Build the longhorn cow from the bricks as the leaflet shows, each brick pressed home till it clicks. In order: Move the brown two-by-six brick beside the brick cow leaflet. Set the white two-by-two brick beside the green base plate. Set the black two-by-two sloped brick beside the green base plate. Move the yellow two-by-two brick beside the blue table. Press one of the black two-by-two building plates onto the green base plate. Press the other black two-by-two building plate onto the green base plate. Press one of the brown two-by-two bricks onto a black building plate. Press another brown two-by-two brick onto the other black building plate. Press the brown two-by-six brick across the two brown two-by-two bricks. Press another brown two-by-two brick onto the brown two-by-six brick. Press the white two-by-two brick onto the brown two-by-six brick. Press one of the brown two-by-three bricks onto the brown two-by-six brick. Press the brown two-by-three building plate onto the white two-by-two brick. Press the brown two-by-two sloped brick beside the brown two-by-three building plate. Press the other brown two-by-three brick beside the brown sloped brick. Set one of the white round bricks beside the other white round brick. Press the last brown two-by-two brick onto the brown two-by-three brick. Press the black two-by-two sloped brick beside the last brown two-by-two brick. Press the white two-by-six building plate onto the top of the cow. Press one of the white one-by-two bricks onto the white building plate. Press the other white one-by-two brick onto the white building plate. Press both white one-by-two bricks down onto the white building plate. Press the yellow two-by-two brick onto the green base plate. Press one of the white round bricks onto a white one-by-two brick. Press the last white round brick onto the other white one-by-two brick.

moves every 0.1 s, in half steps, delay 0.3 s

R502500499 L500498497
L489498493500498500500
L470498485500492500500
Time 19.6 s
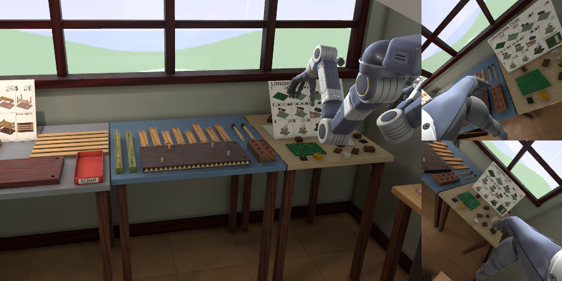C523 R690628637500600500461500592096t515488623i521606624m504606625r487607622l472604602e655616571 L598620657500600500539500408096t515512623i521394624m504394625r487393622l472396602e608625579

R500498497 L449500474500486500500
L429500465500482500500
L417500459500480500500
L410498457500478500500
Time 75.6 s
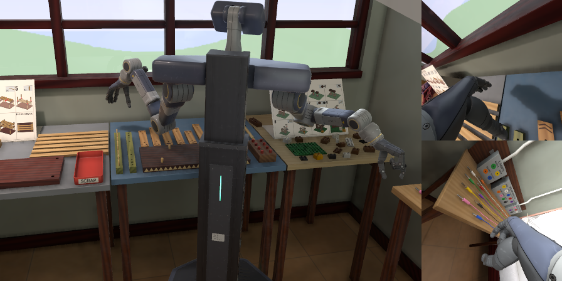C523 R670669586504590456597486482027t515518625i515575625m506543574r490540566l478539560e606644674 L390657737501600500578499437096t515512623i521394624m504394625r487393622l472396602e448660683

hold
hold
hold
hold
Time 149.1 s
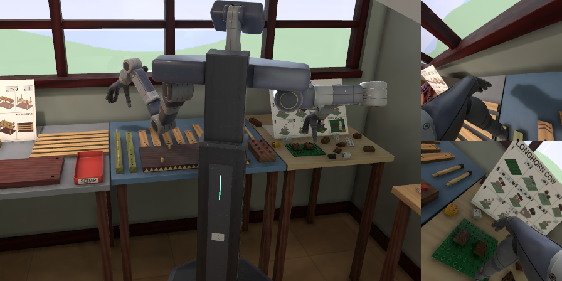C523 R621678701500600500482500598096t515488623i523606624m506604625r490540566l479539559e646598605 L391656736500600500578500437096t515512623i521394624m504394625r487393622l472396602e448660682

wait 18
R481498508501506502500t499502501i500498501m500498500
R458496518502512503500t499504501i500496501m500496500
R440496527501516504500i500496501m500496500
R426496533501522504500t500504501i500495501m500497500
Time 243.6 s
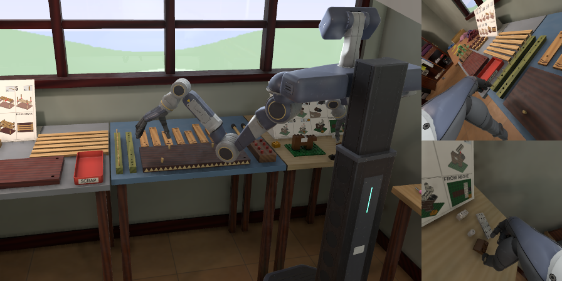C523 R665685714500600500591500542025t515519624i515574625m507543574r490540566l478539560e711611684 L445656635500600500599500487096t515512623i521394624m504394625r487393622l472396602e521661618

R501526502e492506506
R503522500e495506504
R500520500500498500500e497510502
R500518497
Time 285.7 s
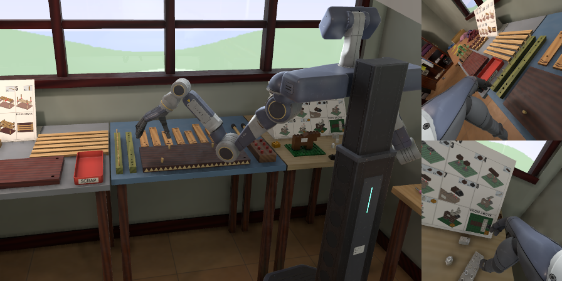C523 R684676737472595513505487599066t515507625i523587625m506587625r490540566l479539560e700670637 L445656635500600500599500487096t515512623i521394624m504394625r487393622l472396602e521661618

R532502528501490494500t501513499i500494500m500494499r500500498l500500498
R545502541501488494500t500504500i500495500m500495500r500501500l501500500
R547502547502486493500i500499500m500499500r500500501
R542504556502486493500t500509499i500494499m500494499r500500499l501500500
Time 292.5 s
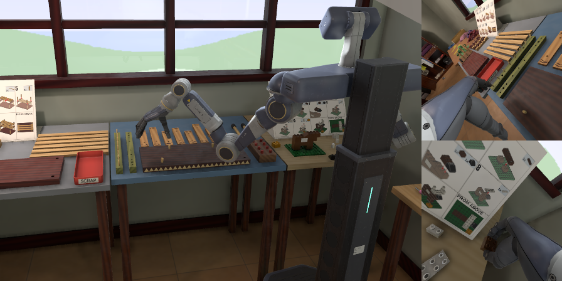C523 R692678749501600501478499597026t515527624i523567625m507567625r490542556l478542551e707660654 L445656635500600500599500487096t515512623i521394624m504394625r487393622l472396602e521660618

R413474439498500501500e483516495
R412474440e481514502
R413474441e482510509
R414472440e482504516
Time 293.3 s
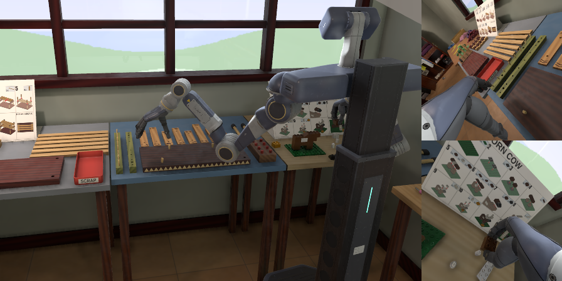C523 R655666722500600501478499598025t515527624i523567625m507567625r490542556l478542551e699667652 L445656635500600500599500487096t515512623i521394624m504394625r487393622l472396602e521661618

R418474442
R424476446
R436482454500500500500e462478558
R453494466e472480542
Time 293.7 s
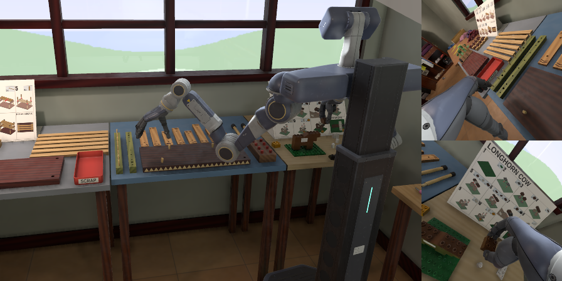C523 R636660709500600501479499598025t515527624i523567625m507567625r490542556l478542551e693665664 L445656635500600500599500487096t515512623i521394624m504394625r487393622l472396602e521660618

R474518480e491502505
R490538490e503520472
R499538496
R502528499
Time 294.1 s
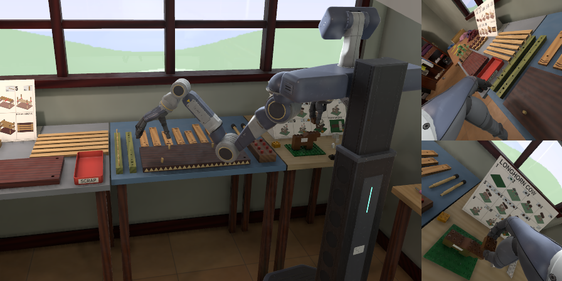C523 R624660702500600501479499598025t515527624i523567625m507567625r490542556l478542551e687662672 L445656635500600500599500487096t515512623i521394624m504394625r487393622l472396602e521661618

R502516499
R502506499
R502502499
hold
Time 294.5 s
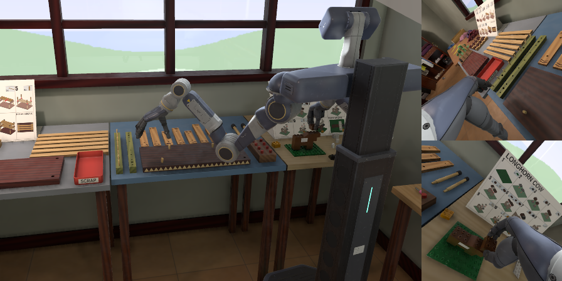C523 R624667701500600501479499598025t515527624i523567625m507567625r490542556l478542551e688666665 L445656635500600500599500487096t515512623i521394624m504394625r487393622l472396602e521661618

R502500499
hold
hold
hold
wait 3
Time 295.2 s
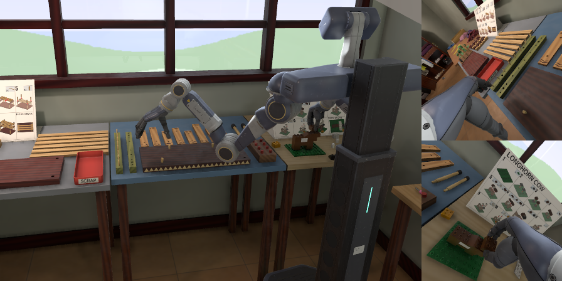C523 R624667702500600501479499598025t515527624i523567625m507567625r490542556l478542551e688666665 L445656635500600500599500487096t515512623i521394624m504394625r487393622l472396602e521661618

R503500500
hold
hold
R503500498
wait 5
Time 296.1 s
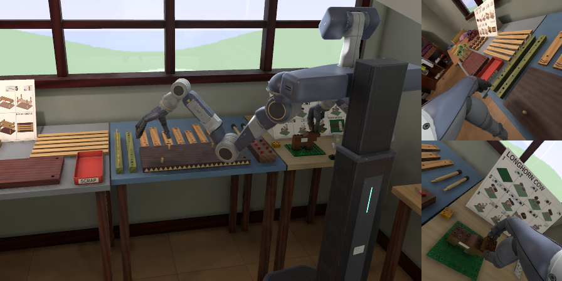C523 R624667702500600501479499598025t515527624i523567625m507567625r490542556l478542551e689666664 L445656635500600500599500487096t515512623i521394624m504394625r487393622l472396602e521661618

R503504500500502503500
R503508500500504503500
R502508499
R502506499500502500500
R503504500
R502504499
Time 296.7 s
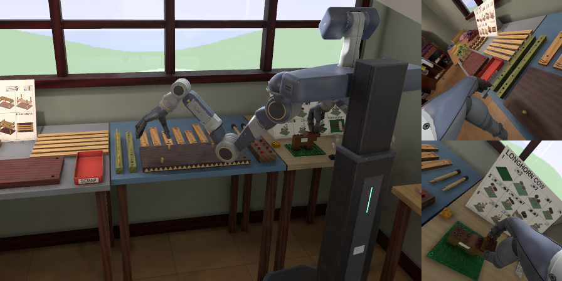C523 R624669702499600500481499598025t515527624i523567625m507567625r490542556l478542551e689668662 L445656635500600500599500487096t515512623i521394624m504394625r487393622l472396602e521661618

hold
R502502499
R502506499
R502510499
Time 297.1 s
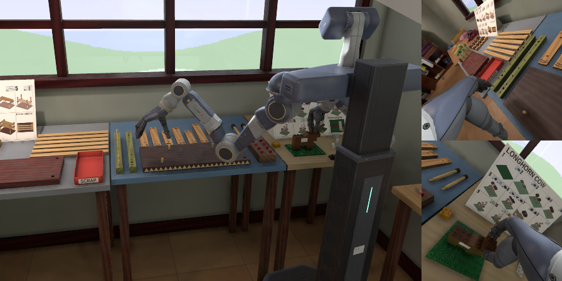C523 R624670702499600500481500598026t515527624i523567625m507567625r490542556l478542551e689668661 L445656635500600500599500487096t515512623i521394624m504394625r487393622l472396602e521661618

R502514499
R502518499
R502514499
Rt504533487i499482494m498484494r500501500
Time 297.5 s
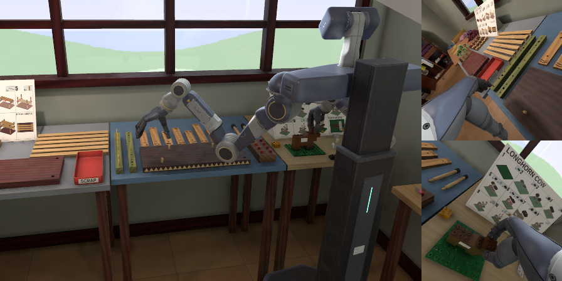C523 R624671702499600501481499598025t515527624i523567625m507567625r490542556l478542551e689669660 L445656635500600500599500487096t515512623i521394624m504394625r487393622l472396602e521660618

R502514499
hold
Rt504534486i497482494m500484494
hold
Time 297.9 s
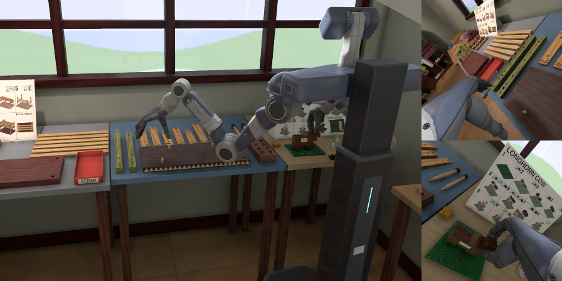C523 R624671702498600501481498598025t515526624i525566625m505567624r490543556l478542551e689669659 L445656635500600500599500487096t515512623i521394624m504394625r487393622l472396602e521661618

hold
R502506499
R502500499t503526491i498486496m499488496
R502500499t501509498i499495499m500496499
Rt500499500i500501500m500501500
Rt500498500i500502500m500502500
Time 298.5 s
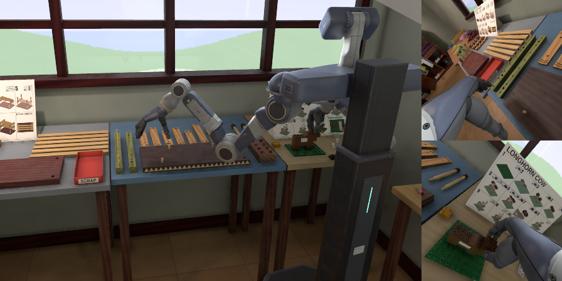C523 R624671702499600500481499598026t515526624i524566625m506567625r490543556l478542551e689669660 L445656635500600500599500487096t515512623i521394624m504394625r487393622l472396602e521661618

Rt500498500i500503500m500503500
Rt500497500i500504500m500504500
Rt500494500i500506500m500506500r500498504l500500503
Rt500496500m500504500r500499503l500499503
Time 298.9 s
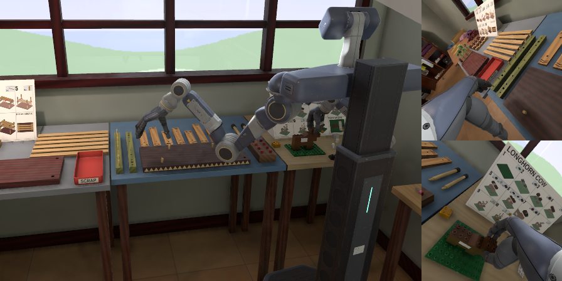C523 R624671702499600500481499598031t515523624i524569626m506570625r490543556l478542551e689669660 L445656635500600500599500487096t515512623i521394624m504394625r487393622l472396602e521661618

Ri499502500r500498507l501498506
Rl500499503
R502496499r500500504l500500503
R502484499r500500502l500500502
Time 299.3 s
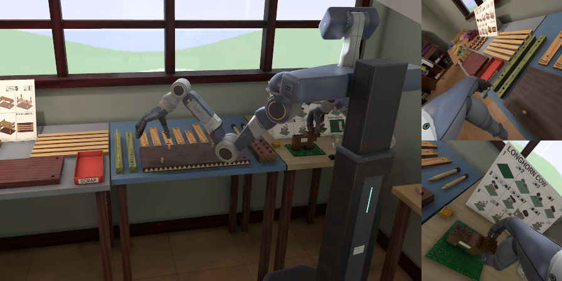C523 R624671702499600500481500598041t515519624i524574626m506575625r490541560l478540555e689669660 L445656635500600500599500487096t515512623i521394624m504394625r487393622l472396602e521660618

R502470499r500500502
R502458499
R502452499r500500501l501500501e493470552
R502460499
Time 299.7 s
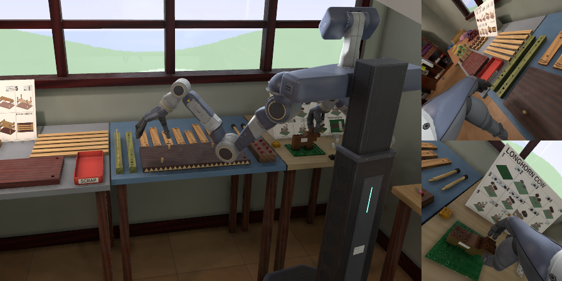C523 R624667702499600500481499598041t515519624i524574626m506575625r490541565l478540558e688667663 L445656635500600500599500487096t515512623i521394624m504394625r487393622l472396602e521661618

R502472499
R502486499l500499501
R502494499
hold
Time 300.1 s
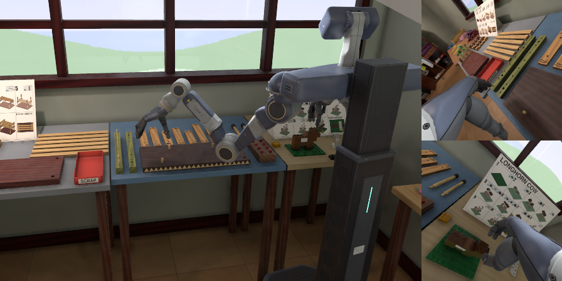C523 R624659702499600500481499598041t515519624i524574626m506575625r490541566l479540559e686662672 L445656635500600500599500487096t515512623i521394624m504394625r487393622l472396602e521660618

R502500499
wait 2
Ri500502500m500499500
Rt500493502i499510502m499491496
Rt500482502i496521501m499476479
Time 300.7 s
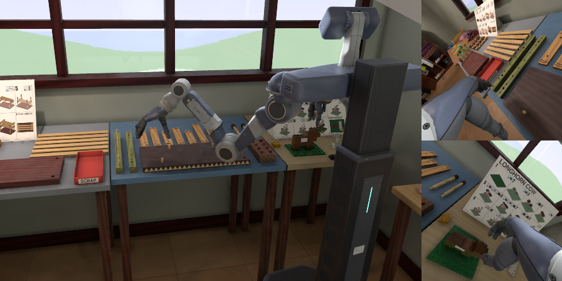C523 R624658702499600500481499598041t515519624i524574626m506575625r490540566l478539560e686661673 L445656635500600500599500487096t515512623i521394624m504394625r487393622l472396602e521660618

Rt500474499i493526498m500471460
Rt500477497i494520496m500480460
Ri495511497m501493476
Ri498504499m501498491
Rm501500495
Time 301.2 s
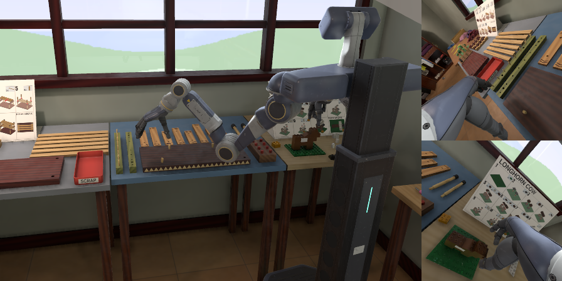C523 R624658702499600500481499598060t515497625i518599626m505546593r490540566l478539560e686661673 L445656635500600500599500487096t515512623i521394624m504394625r487393622l472396602e521660618

Rm500501496
R502488499e517474522
R503468498500498500500e537434550
R507458492500488500500t500503501i500497501e543424548
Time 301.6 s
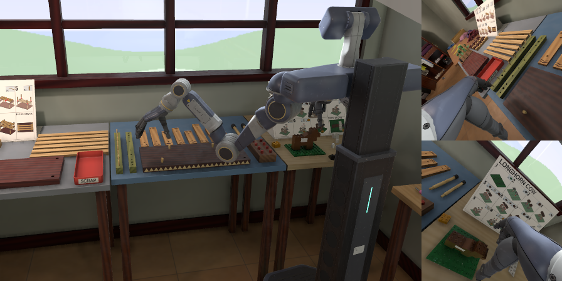C523 R624658702499600500481499598071t515488623i515606624m506543576r490540566l478539560e686662673 L445656635500600500599500487096t515512623i521394624m504394625r487393622l472396602e521660618

R513464484499476498500t500511503i500489503m500500498r500500499l501501498e544444524
R518480481498470497500t500504501i500496501m500500499r500500501l501500500e554462498
R518502478498466497500t500508502i500493502r500499500e566472473
R518516478498464497500t500513502i500487502m500500498r500500498l500500498e572478459
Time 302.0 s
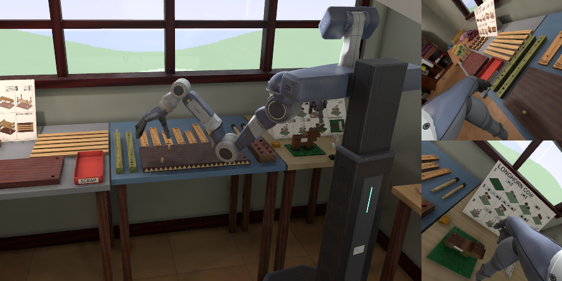C523 R625652701499600500475500597070t515489623i515604624m506544575r490540566l478539560e695648681 L445656635500600500599500487096t515512623i521394624m504394625r487393622l472396602e521661618

R518522478497462500500t500501500i500498500m500500501r499500500l500501500e569484445
R518522478496462498500t500507501i500492501m500500499r500500499l500500499e552500443
R520520477498464497500t500494498i500506498m500500502r500500502l500500502e533516446
R517522476499464498500t500497498i500502498e525520445
